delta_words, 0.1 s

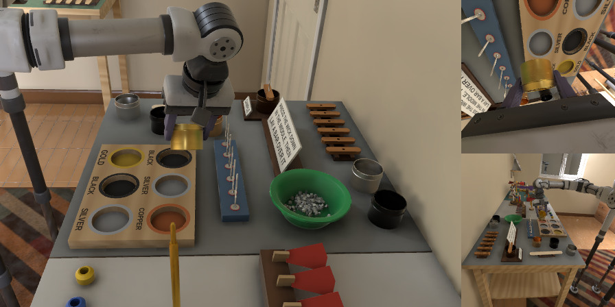R -62 402 637, -23 94 27, -94 -14 -30, 58. Base. Camera 529, 3 57 82, 100 -5 0

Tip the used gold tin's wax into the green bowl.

R left 38 down 18 away 17 tipaway 9 ccw 4 tipleft 2 close 4 B500500500
